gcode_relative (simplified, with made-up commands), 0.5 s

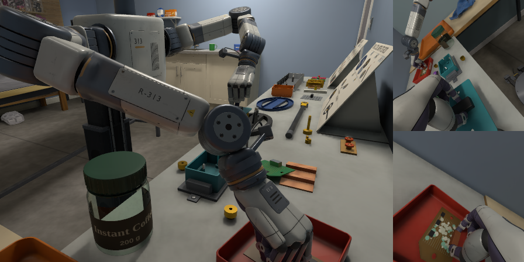R 679 -403 22, 0 0 -100, 96 -27 0, 14, tips 15 26 124, 15 66 125, 6 45 62, -10 43 56, -22 41 51. L 429 79 123, 0 0 -100, 0 100 0, 9, tips 15 -30 124, 15 -63 125, 7 -45 62, -11 -43 56, -22 -41 51. Camera 708 -724 354, -44 82 -35, 88 47 -1

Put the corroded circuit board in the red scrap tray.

T1 G91 G1 X0.8 Y-0.4 Z4.6 A0.0 B0.0 C0.0 S0.0
T2 G91 G1 X0.0 Y0.0 Z0.0 A0.0 B0.0 C0.0 S0.0
